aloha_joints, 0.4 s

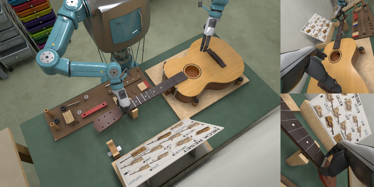R joints 91 51 -96 112 42 -78 64, 535 -263 127, 1 -26 -97, 100 0 1, 26, tips 15 18 124, 15 74 125, 7 44 65. L joints 80 76 -63 113 96 -65 -9, 461 303 229, 0 0 -100, -71 71 0, 96, tips 15 12 123, 21 -106 124, 4 -106 125. Torso joints 318. Base. Camera 919 -389 1089, -38 24 -89, 52 85 0
[1.391, 1.320, -1.104, 1.976, 1.668, -1.127, -0.159, 1.00, 0.015, 0.012, 0.123, 0.021, -0.106, 0.124, 0.004, -0.106, 0.125, 1.584, 0.883, -1.675, 1.947, 0.734, -1.354, 1.125, 0.27, 0.015, 0.018, 0.124, 0.015, 0.074, 0.125, 0.007, 0.044, 0.065, 0.318, 0.000, 0.000, 0.000]

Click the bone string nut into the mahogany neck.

[1.391, 1.319, -1.104, 1.975, 1.668, -1.128, -0.159, 1.00, 0.015, 0.012, 0.123, 0.021, -0.106, 0.124, 0.004, -0.106, 0.125, 1.573, 0.880, -1.679, 1.941, 0.723, -1.346, 1.129, 0.11, 0.015, 0.028, 0.123, 0.016, 0.064, 0.124, 0.007, 0.045, 0.064, 0.318, 0.000, 0.000, 0.000]
